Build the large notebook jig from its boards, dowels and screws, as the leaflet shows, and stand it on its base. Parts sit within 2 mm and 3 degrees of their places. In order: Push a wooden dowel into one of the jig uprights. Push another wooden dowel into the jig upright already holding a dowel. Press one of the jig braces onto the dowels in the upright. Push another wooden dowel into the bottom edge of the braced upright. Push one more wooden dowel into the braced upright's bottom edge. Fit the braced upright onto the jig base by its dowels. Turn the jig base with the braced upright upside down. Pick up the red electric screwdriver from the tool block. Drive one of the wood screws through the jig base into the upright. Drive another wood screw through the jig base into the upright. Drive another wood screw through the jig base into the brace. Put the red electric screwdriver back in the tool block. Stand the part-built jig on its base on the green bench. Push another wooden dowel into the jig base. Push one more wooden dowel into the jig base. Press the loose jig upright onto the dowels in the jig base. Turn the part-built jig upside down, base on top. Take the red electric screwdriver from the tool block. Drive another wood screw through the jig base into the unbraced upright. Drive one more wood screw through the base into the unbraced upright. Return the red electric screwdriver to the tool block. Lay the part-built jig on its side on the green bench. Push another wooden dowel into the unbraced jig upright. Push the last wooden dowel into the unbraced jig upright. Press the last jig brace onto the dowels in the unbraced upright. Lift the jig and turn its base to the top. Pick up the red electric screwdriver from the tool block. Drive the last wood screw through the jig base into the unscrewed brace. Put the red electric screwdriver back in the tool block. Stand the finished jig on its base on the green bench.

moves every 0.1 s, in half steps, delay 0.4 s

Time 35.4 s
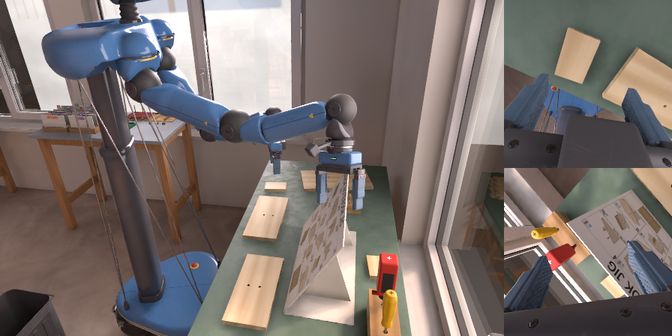C527 R546629446499594467434524571083e481600505 L513683605500600500507500400094e443648636

R519520617517514475500
R517518616515514479500
R515516616514516482500
R512514616512516486500
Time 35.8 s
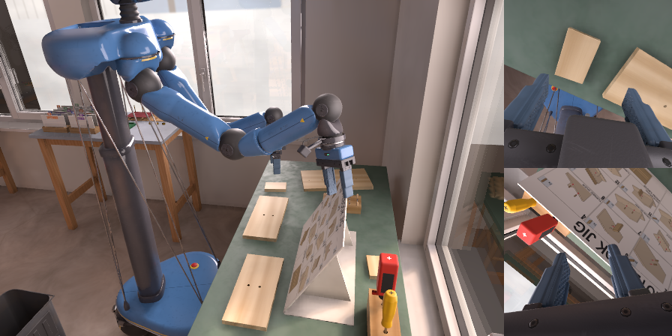C527 R552634470518595476450530581034e477618516 L513683605500600500507500400094e443648636

R511514615511514488500
R508516616509514491500
R507518614505516494500
R508522612502516496500
